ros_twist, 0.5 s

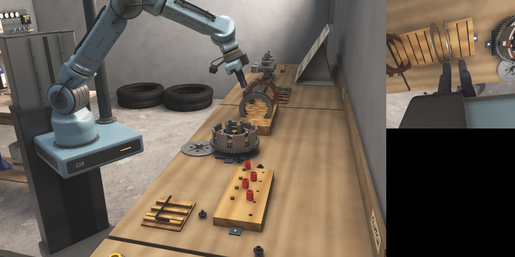R 474 468 162, 33 19 -93, 54 -84 2, 14. Base. Camera 1305 -438 460, -73 59 -35, 64 77 -5

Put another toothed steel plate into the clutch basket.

twist: {linear: {x: 0.001, y: 0.011, z: -0.013}, angular: {x: 0.02, y: 0.01, z: -0.02}}
gripper: {position: 0.014}
cmd_vel: {linear: {x: 0.000, y: 0.000}, angular: {z: 0.000}}
